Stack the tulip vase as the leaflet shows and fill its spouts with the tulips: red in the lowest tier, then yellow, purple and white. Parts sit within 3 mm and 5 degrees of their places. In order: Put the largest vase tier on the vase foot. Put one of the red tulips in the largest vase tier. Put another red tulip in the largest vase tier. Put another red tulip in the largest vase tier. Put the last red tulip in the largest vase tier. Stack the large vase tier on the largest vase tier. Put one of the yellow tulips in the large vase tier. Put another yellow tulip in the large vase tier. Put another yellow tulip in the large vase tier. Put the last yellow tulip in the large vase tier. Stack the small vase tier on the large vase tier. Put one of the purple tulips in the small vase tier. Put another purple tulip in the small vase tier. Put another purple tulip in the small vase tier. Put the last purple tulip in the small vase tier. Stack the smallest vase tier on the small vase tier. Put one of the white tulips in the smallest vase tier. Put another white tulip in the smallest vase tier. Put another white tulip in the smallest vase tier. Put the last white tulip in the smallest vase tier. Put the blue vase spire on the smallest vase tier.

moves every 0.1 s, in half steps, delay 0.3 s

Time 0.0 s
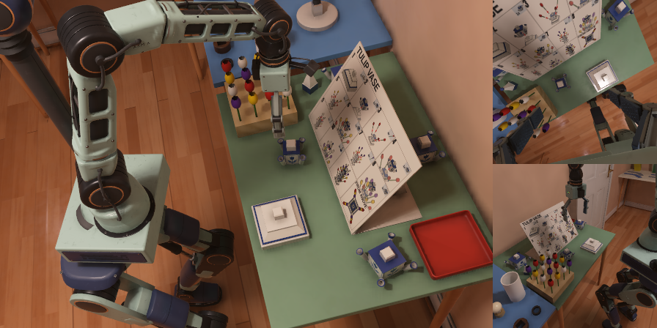C554 R490740463501600500494500400138e417639424

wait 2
R500502500e503494500
Re506488503
Re508480503
Re510476504
Re513472504
Re514470506
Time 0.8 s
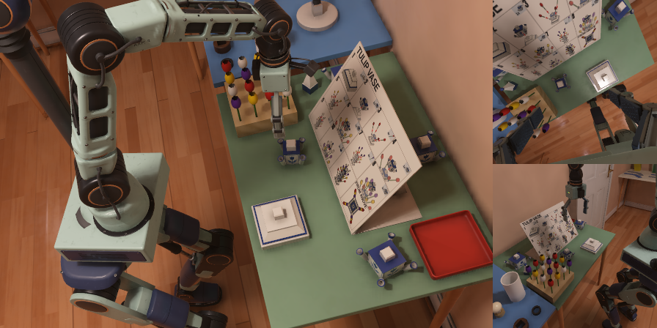C554 R490740463501600500494500400138e418636424

Re515468505
Re517466506
Re517466506
Re518466507
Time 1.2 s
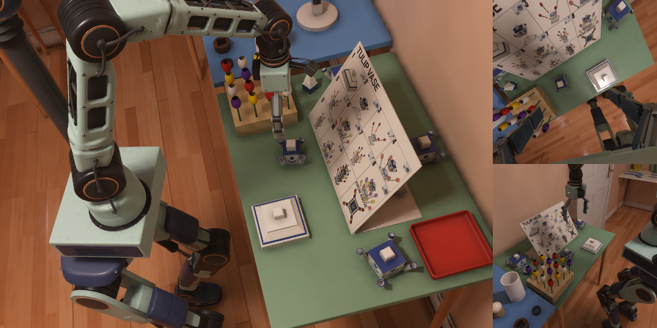C554 R490740463500600500494500400138e421630425

Re518468507
Re517470506
Re514474506
R500498500e513478504
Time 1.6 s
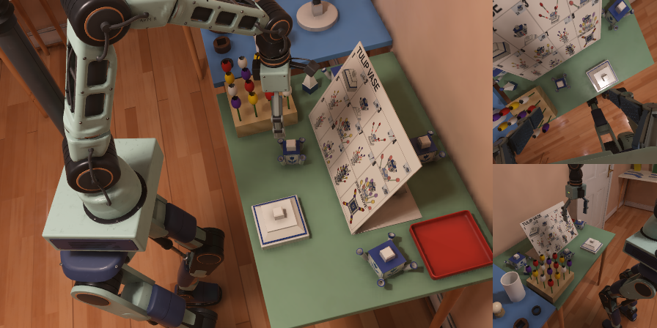C554 R490740463500600500494500400138e425623427

Re510482504
hold
Re503494500
hold
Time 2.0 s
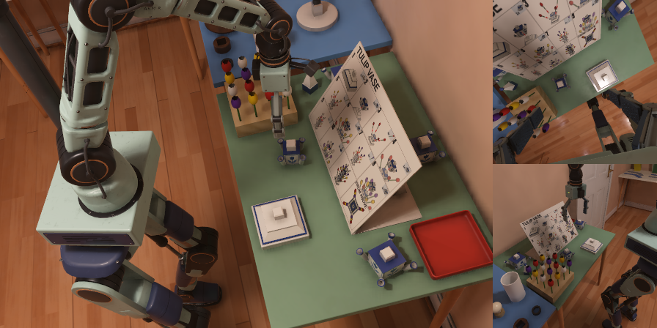C554 R490740463500600500494500400138e428618428

hold
hold
hold
B501501501
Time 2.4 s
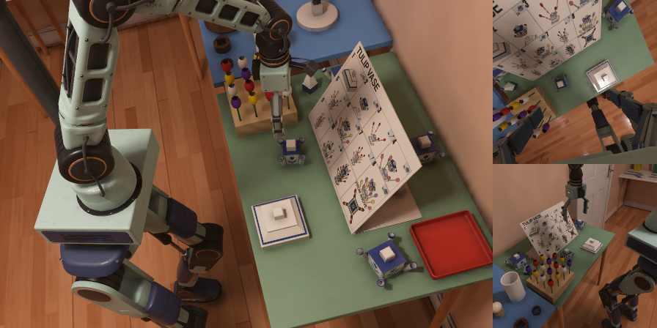C554 R490740463501600500494500400138e429617428

B504506506
B509513514
B514520522
B518526529
B521530533
B523533537
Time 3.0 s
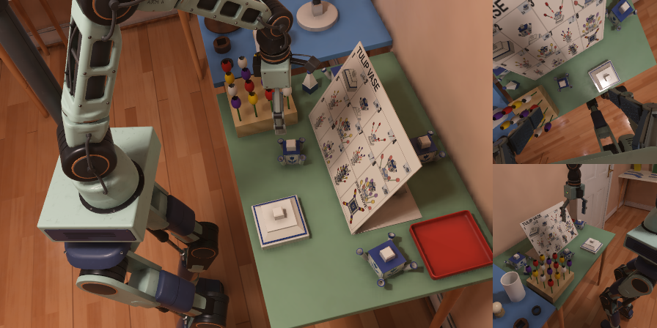C554 R491740472501600500498500400138e432617434

B524535539
B523534538
B522533536
B520530533
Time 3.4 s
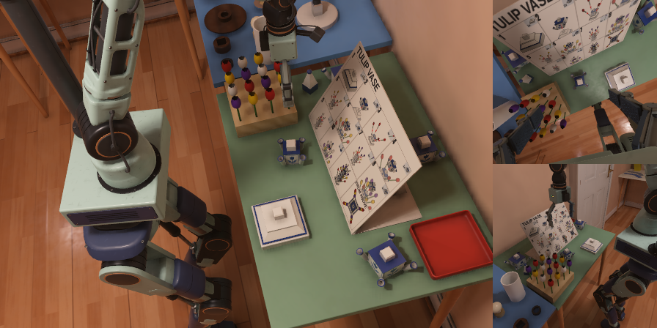C554 R495740493501600500507500400138e440617453

B517524527
B514519522
B509512514
B504505506
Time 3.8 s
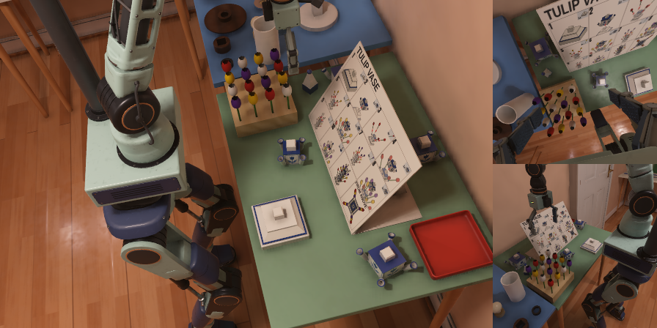C554 R496740518501600500517500402138e445617471

hold
hold
hold
hold
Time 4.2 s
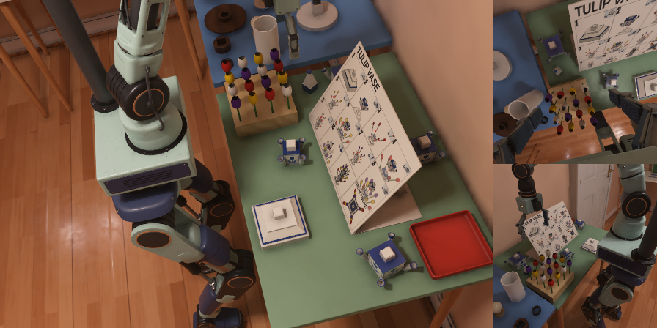C554 R496740525501600500521500402138e446617475

hold
R510510504500500500460
R521522510500500500460
R539538521500500500460
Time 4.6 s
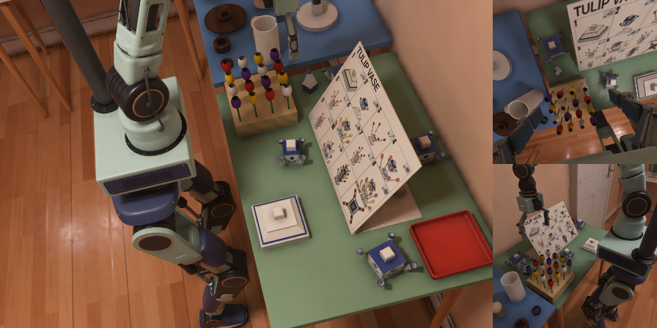C554 R495740525501600500521500402138e446617475

R553552529500498500460
R566562537500498500460
R573566538500498500460
R573566538501496499460
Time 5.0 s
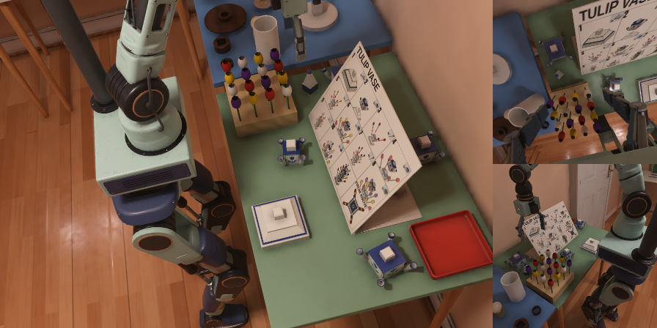C554 R505750530500600500522500402099e455623481

R571566540501496499471
R571566540
R571568540501498499500
R569570537
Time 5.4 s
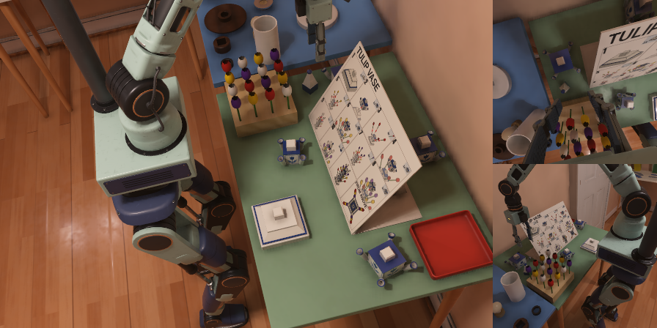C554 R521764539499600499524500403048e469638490

R563572534501498499500
R550564526
R534552518
R518530510
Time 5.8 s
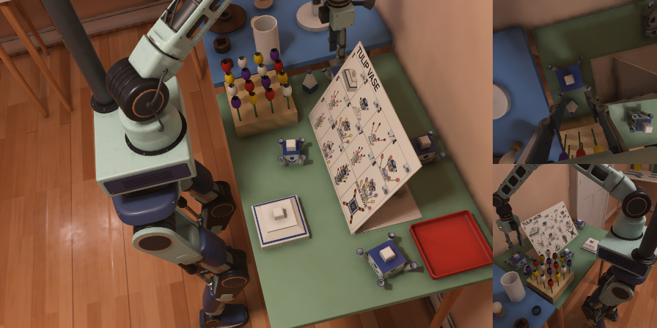C554 R533778546499600499525500403048e480657498

R507512504
R501502501
hold
hold
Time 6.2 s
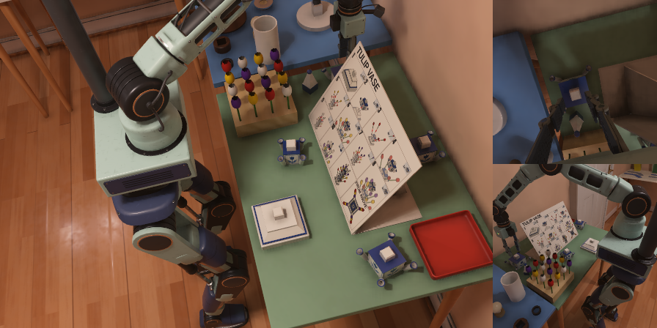C554 R538785548499600500525500403048e484666500

hold
hold
R499510499501498499500
R499524496
R499538496500498497500
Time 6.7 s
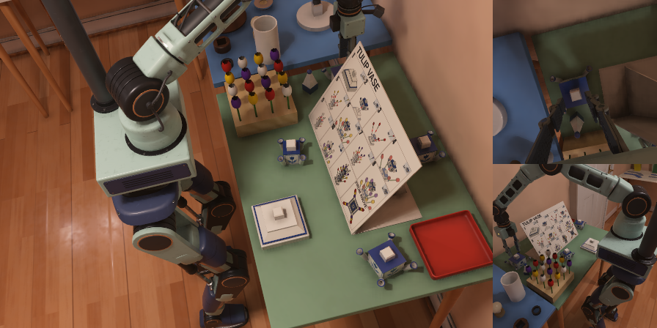C554 R538785548500600500525500403048e484666500

R499544499
R499534501500500500500
R501514501
hold
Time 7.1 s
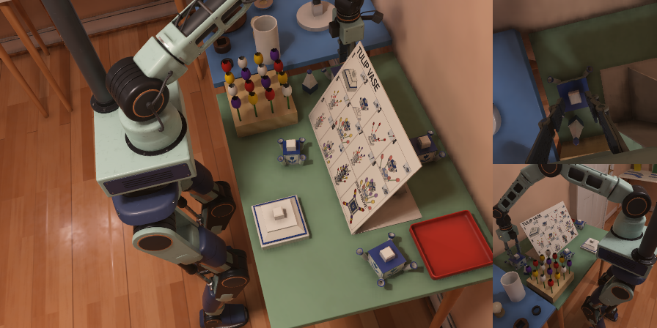C554 R537793547501600500527500404048e484669501

hold
R500500500500500500471
hold
hold
hold
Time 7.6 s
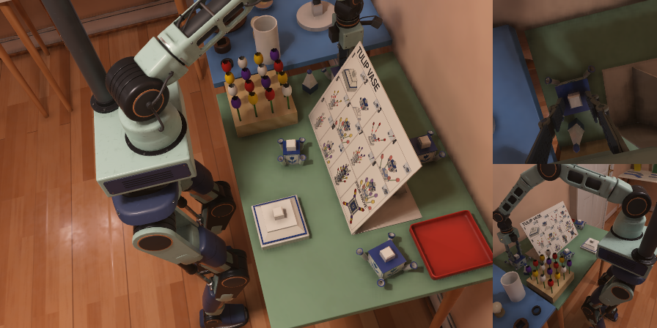C554 R538794548501600500526500404048e485671501

hold
hold
R500498500
R500484500500500500493
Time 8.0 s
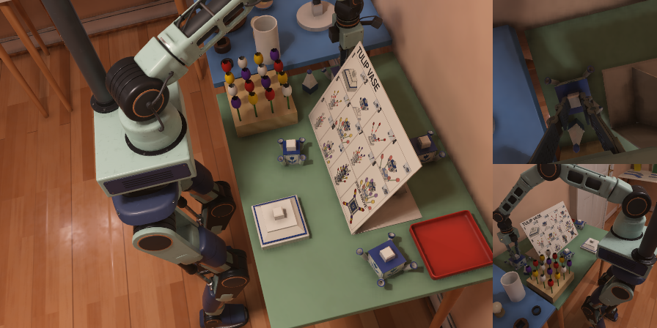C554 R538794548501600500526500404026e485671501

R499464499
R494438500
R486420500
R462412498
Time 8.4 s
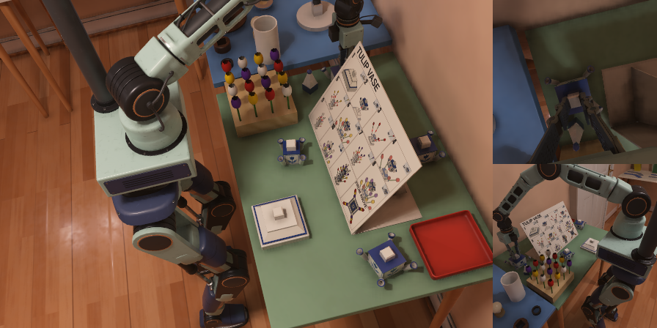C554 R538791547501600500526500404026e484668501

R435412493
R420418486
R417424477499502501500
R422430459
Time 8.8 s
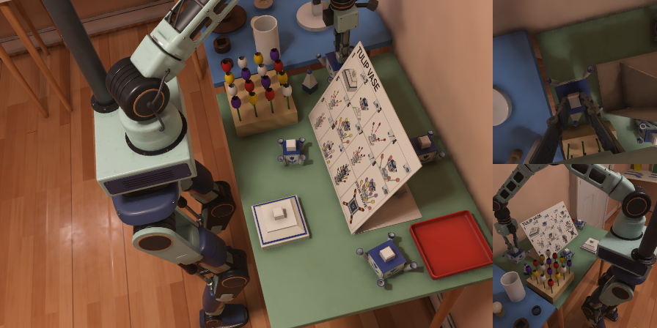C554 R530774547502600501526500404026e477652498

R432438441500502503500
R453454417500502503500
R479470398
R505486390497502503500
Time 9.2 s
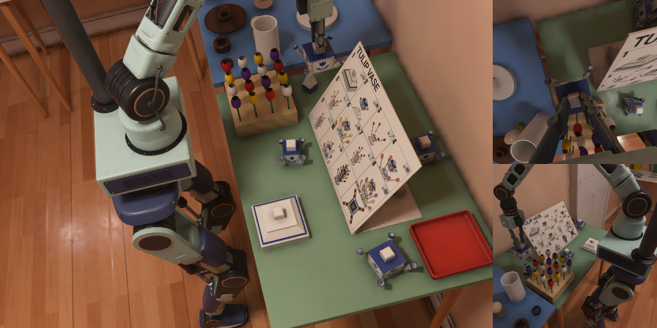C554 R513759539502600501525501403026e464633489

R519496387499504501500
R528504387499504501500
R532504389
R533504390499502501500
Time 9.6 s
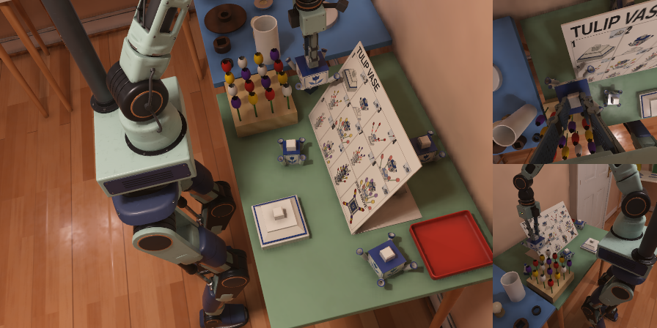C554 R512755516501600501524501403026e460625477

R529504392
R525502393
R520498400
R510494424
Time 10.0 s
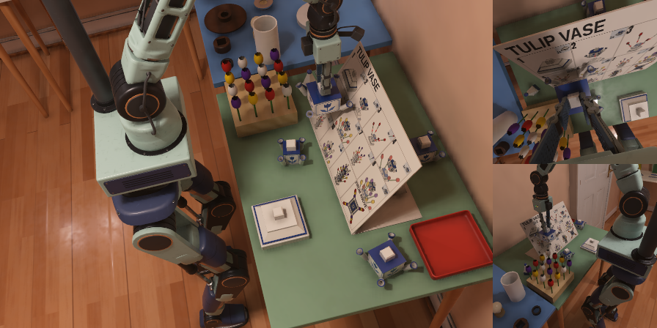C554 R519756492500600501522501403026e462623467

R501492455
R499492479
hold
R500498500500502500500
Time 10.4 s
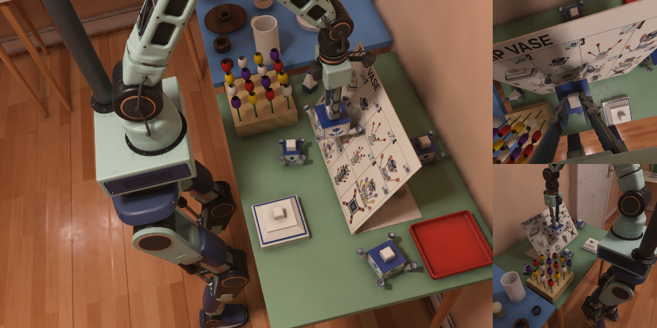C554 R521756475500600501522501403026e462622459

hold
R500498500 B499499500
B495496500
B489491500
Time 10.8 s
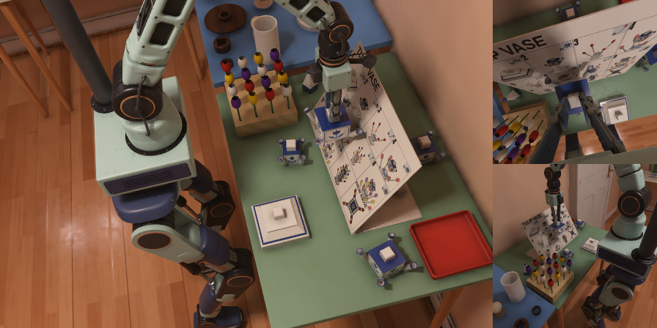C554 R521756474500600500521500402026e462622459

B480484500
B472478500
B466473500
B462470500
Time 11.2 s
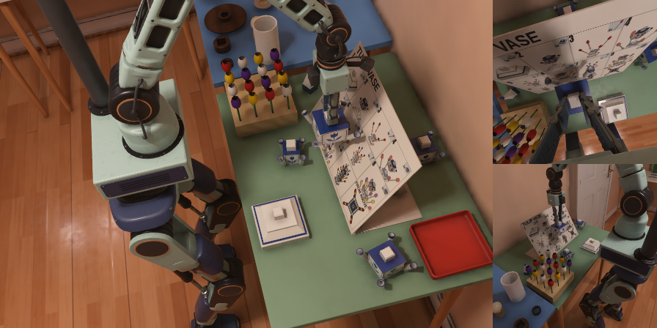C554 R516756468500600500521500402026e458622455

B459467500
B456465499
B456465499
B458467500
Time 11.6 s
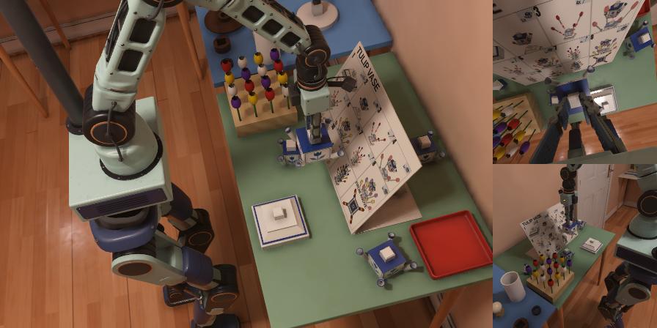C554 R503756452500600500521500402026e445622439

B462470500
B468474500
B474479500
B481485500
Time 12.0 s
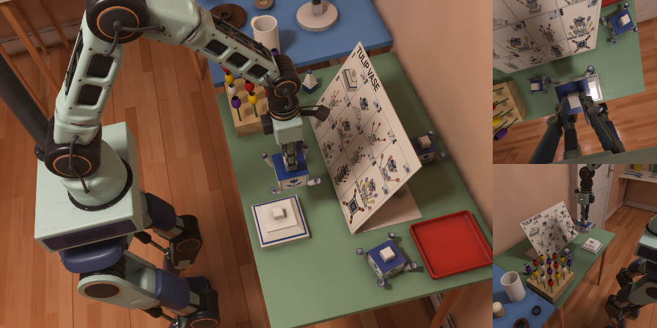C554 R489756436500600501521500402026e430622421

B489492500
hold
hold
R497508494 B500500500
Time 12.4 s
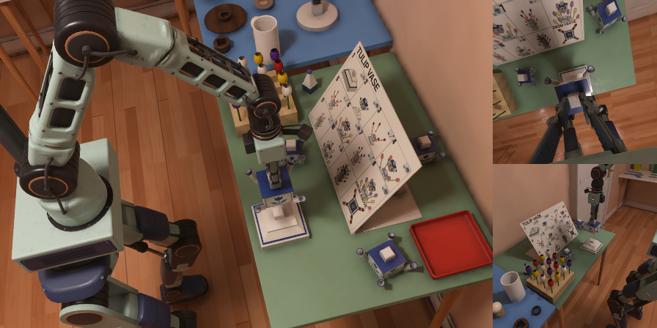C554 R482756427500600501521501402026e423622412

R492520489
R490544487
R495564491
R499566496499500501500
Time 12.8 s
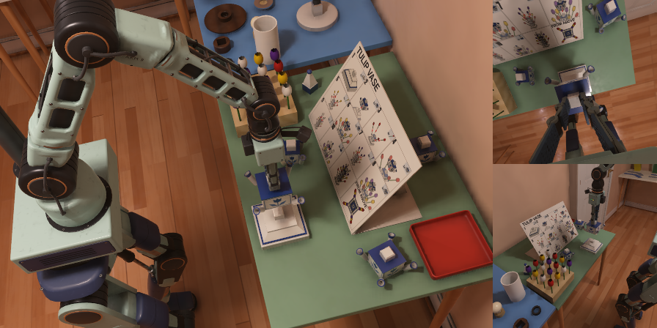C554 R481759426500600501521500402026e424623412

R500552500
R500530503
R499512501
hold
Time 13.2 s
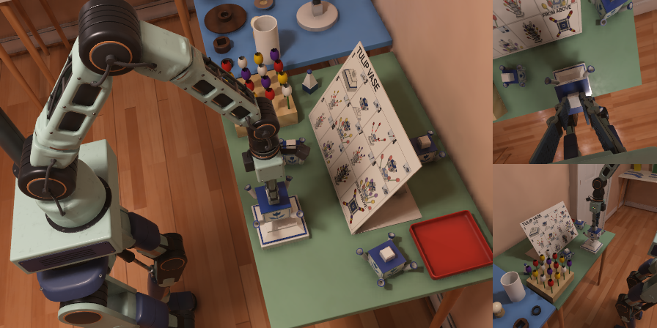C554 R481772425499600500521500402026e433629413

hold
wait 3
R499504504
R496512507500498497500
R497520506
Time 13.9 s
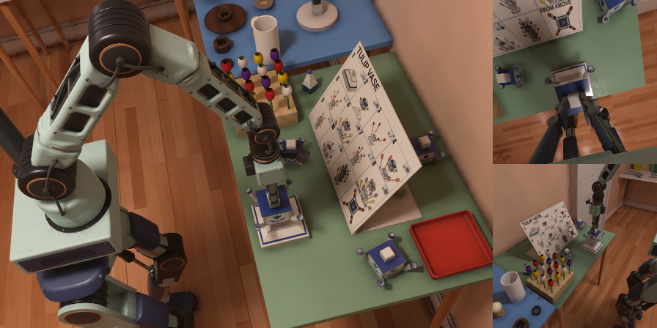C554 R481773425500600500521500402026e434630413

R499522501
R501524499
R501532499
R503536500
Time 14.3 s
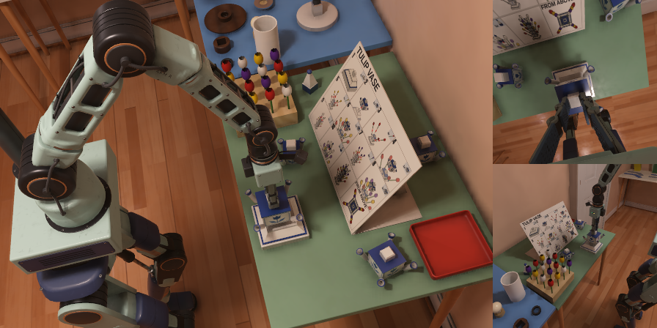C554 R480776426501600500522500403026e435631415

R500536500
R500530500
hold
hold
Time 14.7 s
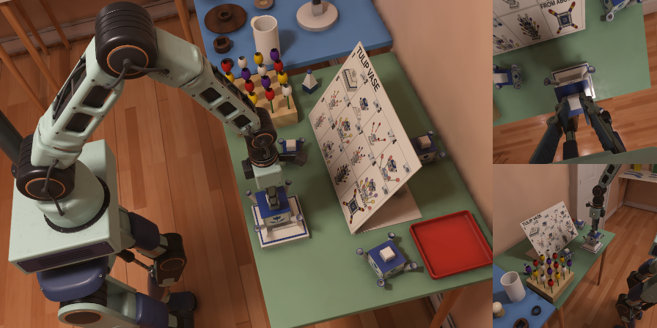C554 R480778426502600500522500403026e436632415

R500514500
R503498500
R511486503499500504500
R517478506499502504500
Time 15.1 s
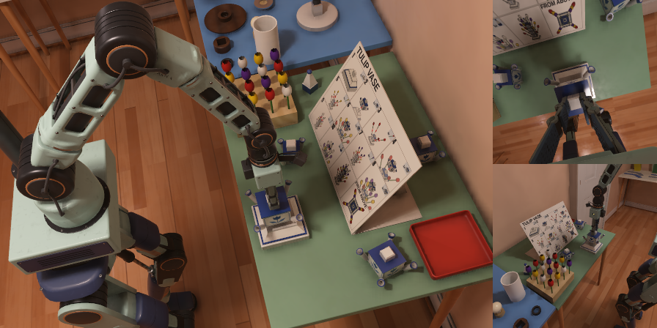C554 R480778426502600500522500403026e436632415

R514482506
R508490503
R504494501500500500500
hold
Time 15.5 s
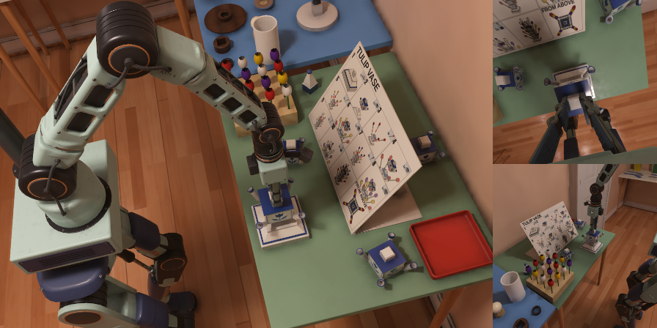C554 R483775427499600499521500402026e436632415

R500498500
hold
hold
R497506497
R493514496501498499500
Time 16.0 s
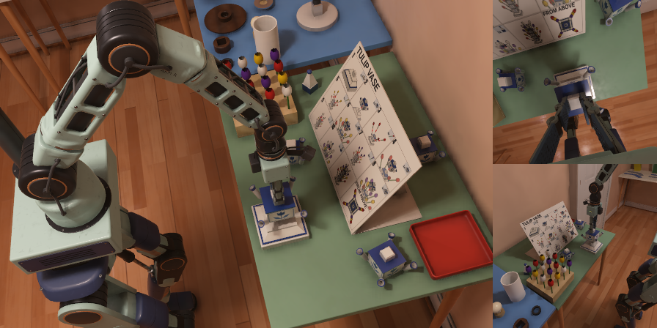C554 R483775427499600499521500402026e436632415

R494520497
R499522499
R500526500
R500526500
R500516500
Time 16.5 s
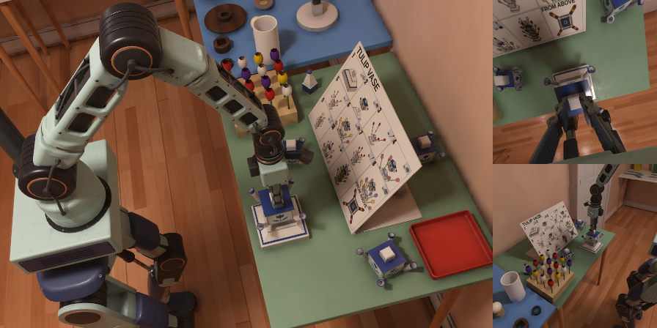C554 R483778427500600500522500403026e438634415

R500508500
hold
hold
R500500500500500500515
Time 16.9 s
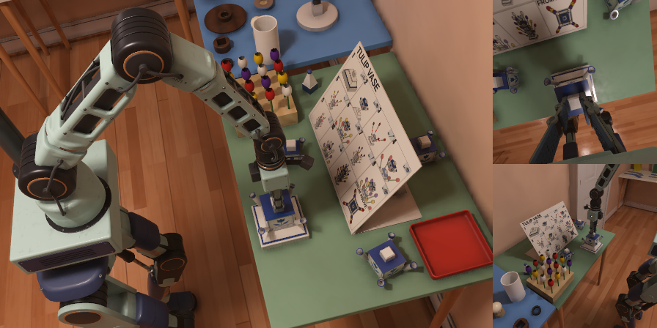C554 R483783427499600500522500402026e441637416

hold
hold
R500502500
R500500500
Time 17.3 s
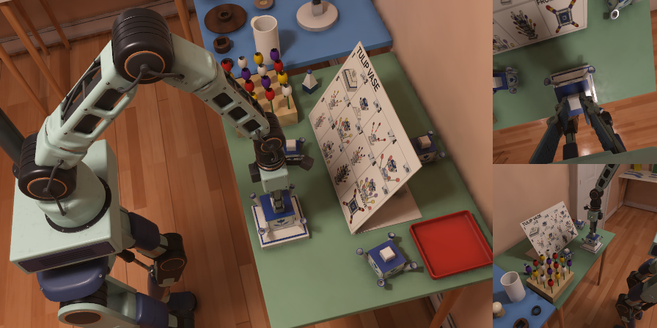C554 R483783427500600500522500403028e441637416

R500488500
R500470503
R498448516500494500500
R498436535500488500500
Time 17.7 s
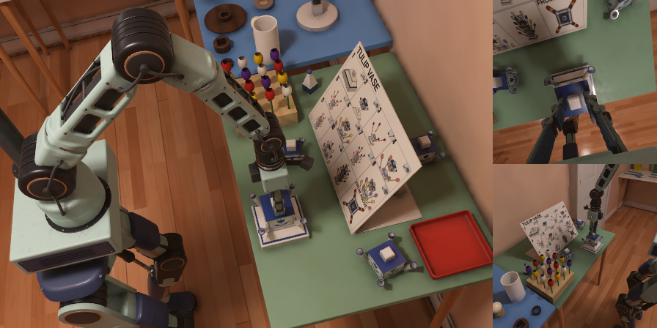C554 R483782427500600500522500402041e440636416

R496434559500482500500
R496440579500476500497
R497452592500474500507
R497464598500472500500
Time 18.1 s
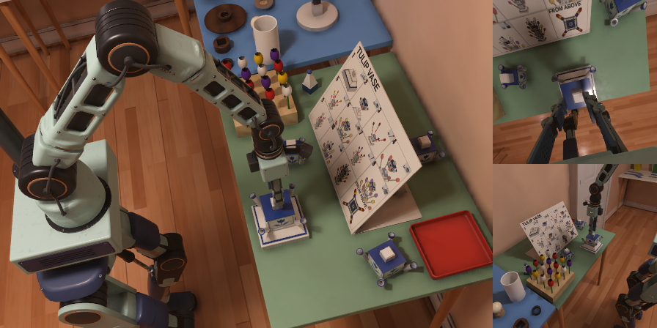C554 R482770434500600500530500405041e432629417

R497474603500472500500
R495482605501474499500
R494488606501476499500
R494492603500476500500
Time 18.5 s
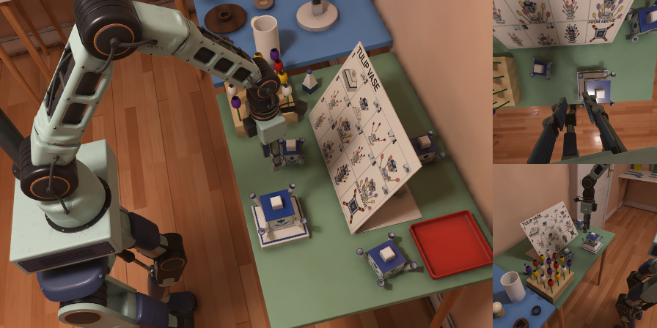C554 R482761455500600499549499413038e428628424

R495492605500474500500
R497494603501474499500
R497500603501474499500
R495508607501474499500
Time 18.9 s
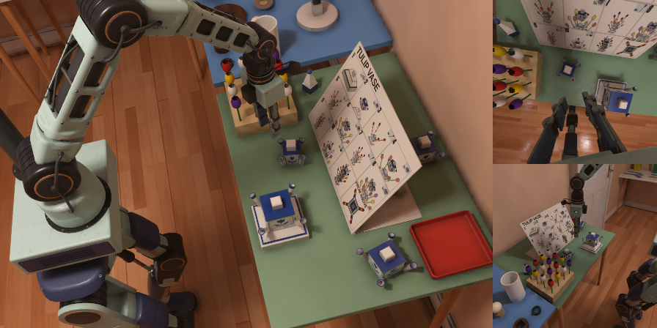C554 R480759478501600499564499423038e429632434

R497518603501474499500
R495524599501474499500
R496528579501480499500
R497528558501486499500
